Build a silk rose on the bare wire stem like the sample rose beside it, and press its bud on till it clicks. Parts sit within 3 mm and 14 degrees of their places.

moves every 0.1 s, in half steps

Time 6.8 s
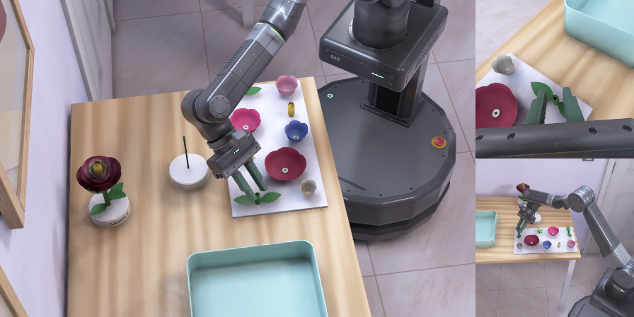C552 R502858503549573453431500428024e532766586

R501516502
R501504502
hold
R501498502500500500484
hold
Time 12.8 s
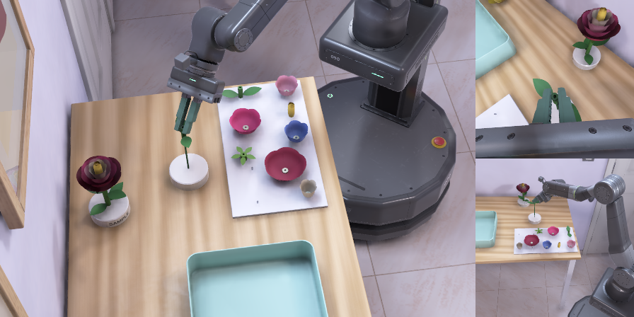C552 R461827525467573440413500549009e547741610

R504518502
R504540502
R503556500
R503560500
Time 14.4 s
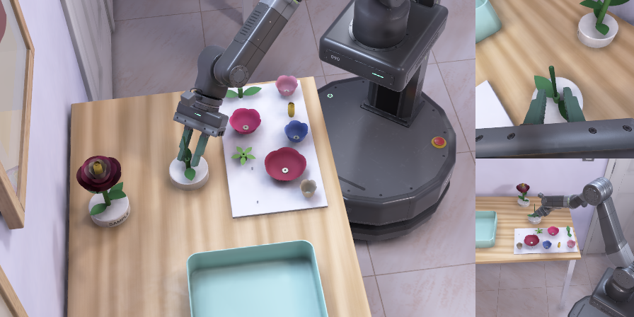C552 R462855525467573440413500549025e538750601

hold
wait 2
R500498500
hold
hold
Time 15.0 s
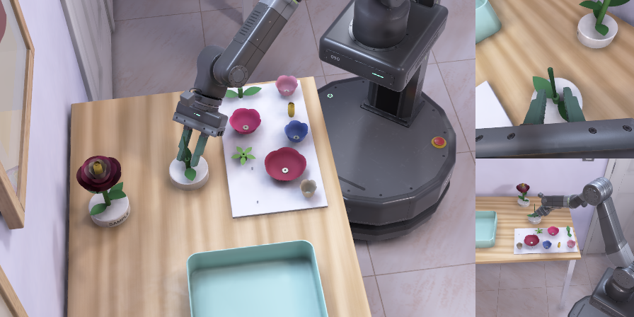C552 R461855525467573440413500549025e538750601

hold
R508482514
R516466531
R527450548
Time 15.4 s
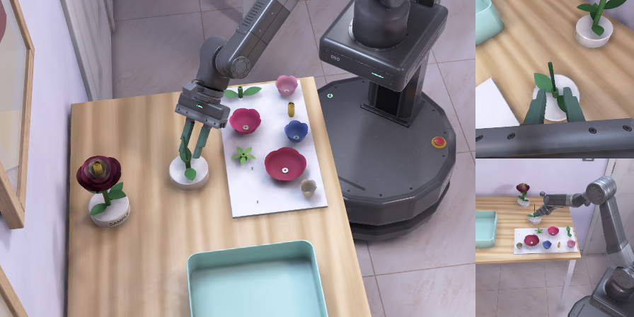C552 R463850530466573440413500549025e540747604

R535448562
R541462577502500499500
R546484589503500498500
R547498593503498498500
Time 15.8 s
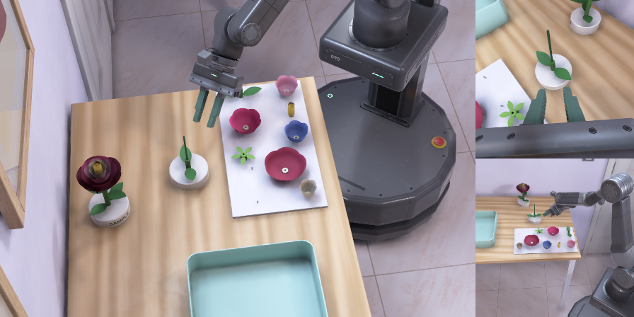C552 R472844547467574441413500549025e549737616

R549500593503498498500
R549500593503500498500
R548500595504500499500
R548502595506498498500
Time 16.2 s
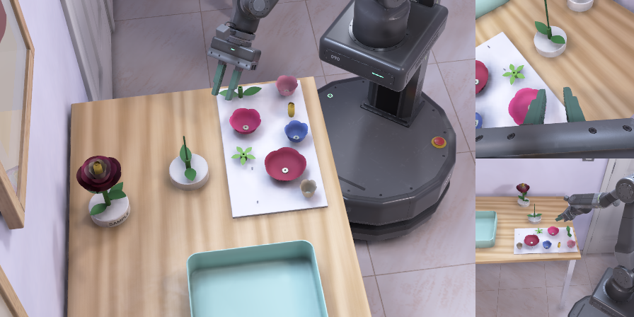C552 R483844567468575443412500548025e557731628

R548504592
R545514584503498498500
R536524573
R520534543
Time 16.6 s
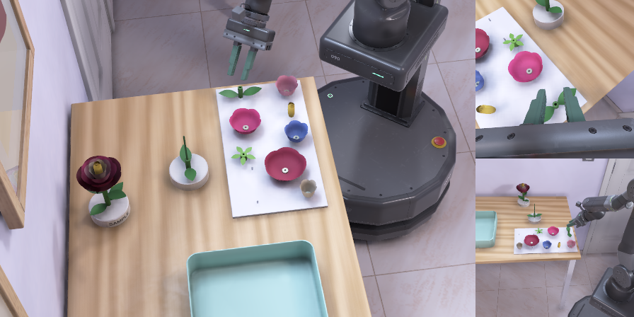C552 R491848584469577443412500547025e562728637

R508536514502500499500
R501526502
hold
hold
hold
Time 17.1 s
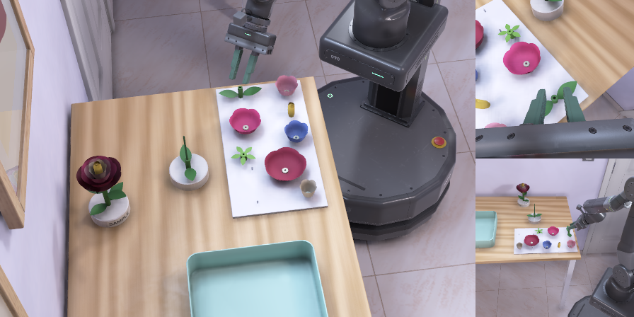C552 R491852585470577444412500547025e559729636

hold
hold
R502500499
hold
R502500499
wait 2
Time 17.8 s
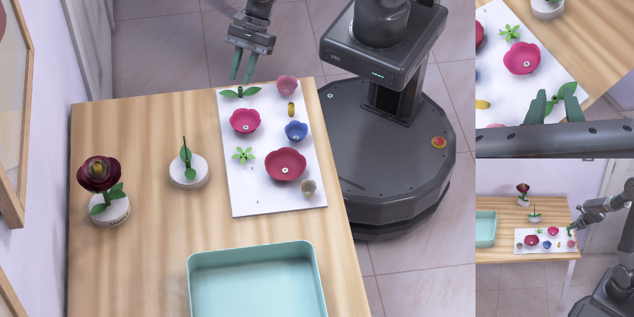C552 R491852585470577444412500547025e558729636

R502508496
R502518493
R502524496
R502524499
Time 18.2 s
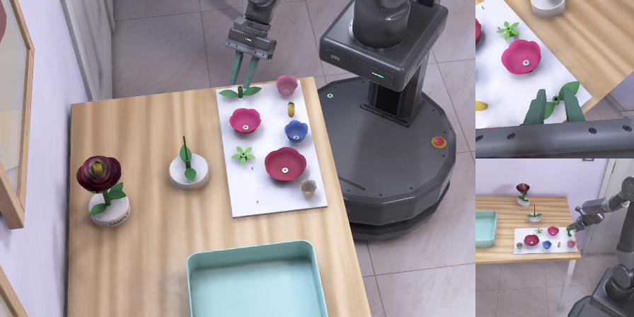C552 R492856584470577444412500547025e555730634

R501524502
R501522502
hold
R502502499
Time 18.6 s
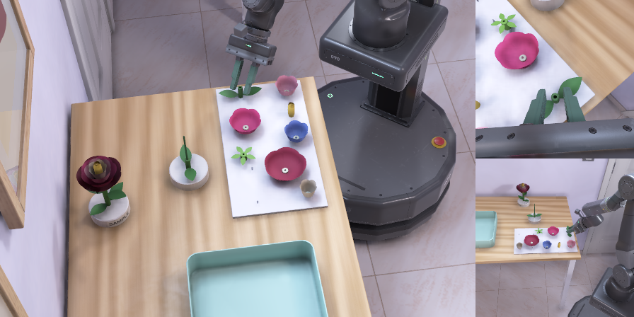C552 R491860584470577444412500547025e551732632

hold
R503500500500500500482
hold
hold
R500498500
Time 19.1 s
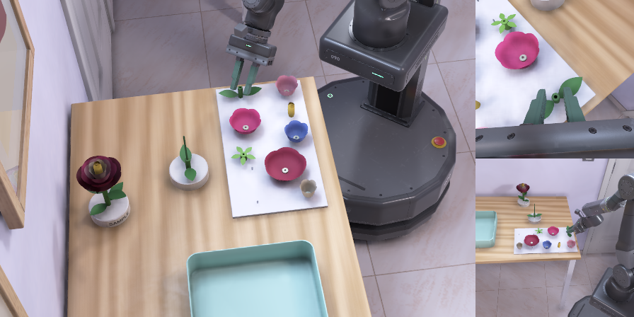C552 R492860584470577444412500547021e551732632

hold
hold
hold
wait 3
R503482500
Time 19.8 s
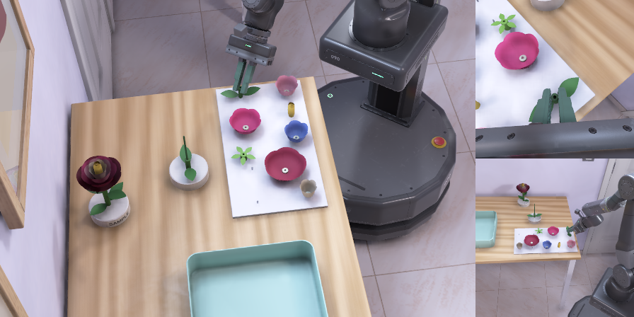C552 R491860584470577444412500547010e551732632

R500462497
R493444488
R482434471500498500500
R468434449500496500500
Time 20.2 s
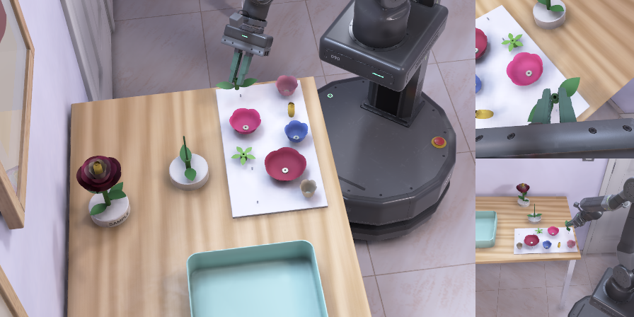C552 R489847579471577444411500546011e559729635

R457442435500494500500
R451446427500494500500
R451446424500494500500
R451446424498494501500
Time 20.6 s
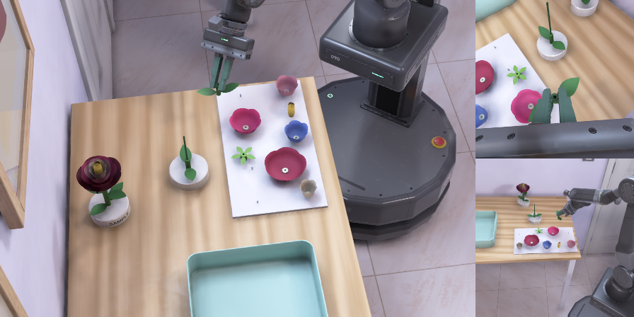C552 R478836563474578443409500542010e558730630

R451446427498494501500
R451446427498494501500
R453448425498494501500
R455450429498494501500
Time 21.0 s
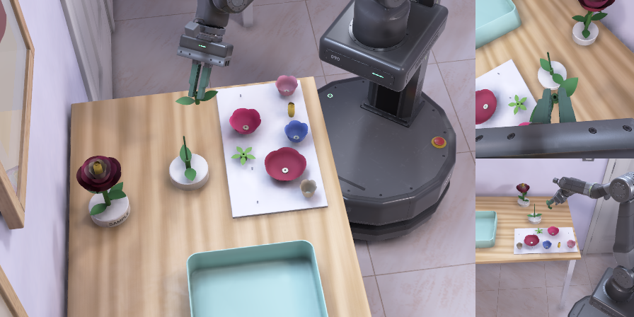C552 R467825547476577441407500538010e553733623

R458458436500494500500
R471488456
R486516478
R498516494
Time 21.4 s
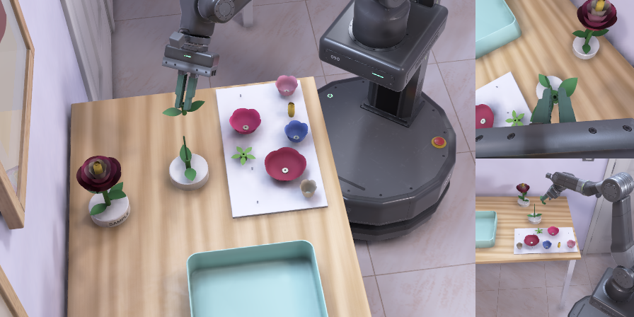C552 R461824538478578441407500536009e547738617

R502504499498500501500
hold
hold
hold
R502500503
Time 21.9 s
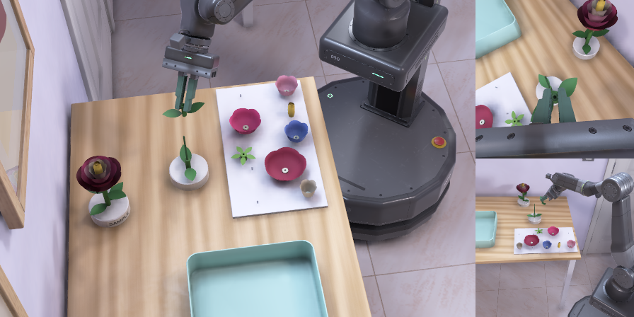C552 R461824538478577441407500536009e547738617

R502500493
R500500474
R501502459
R502504450
